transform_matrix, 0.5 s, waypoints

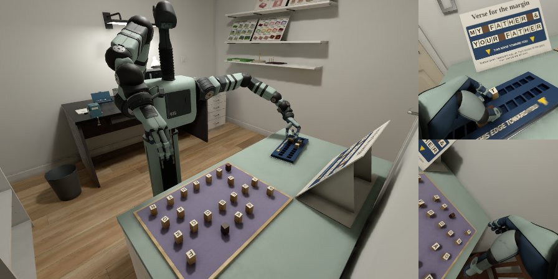R 482 -291 302, 0 0 -100, 100 0 0, 81, tips 13 -10 103, 18 89 104, 3 90 105, -11 90 102. L 477 519 67, 12 -55 -82, -98 -21 0, 16, tips 13 -20 104, 13 -59 105, 6 -37 62, -8 -34 55. Base. Camera 924 -498 561, -67 59 -45, 66 75 -1
right matrix: 0.000 1.000 -0.003 0.482 1.000 0.000 0.000 -0.291 0.000 -0.003 -1.000 0.302; gripper: 0.081; thumb: 0.013 -0.010 0.103; index: 0.018 0.089 0.104; middle: 0.003 0.090 0.105; ring: -0.011 0.090 0.102
left matrix: 0.168 -0.978 0.120 0.477 -0.807 -0.206 -0.554 0.519 0.567 -0.003 -0.824 0.067; gripper: 0.016; thumb: 0.013 -0.020 0.104; index: 0.013 -0.059 0.105; middle: 0.006 -0.037 0.062; ring: -0.008 -0.034 0.055
base: 0.000 0.000 0.000

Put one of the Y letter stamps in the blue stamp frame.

right matrix: 0.000 1.000 -0.002 0.483 1.000 0.000 0.001 -0.291 0.001 -0.002 -1.000 0.303
left matrix: 0.132 -0.988 0.080 0.486 -0.908 -0.153 -0.390 0.339 0.398 -0.021 -0.917 0.083; gripper: 0.020; thumb: 0.013 -0.017 0.104; index: 0.013 -0.062 0.105
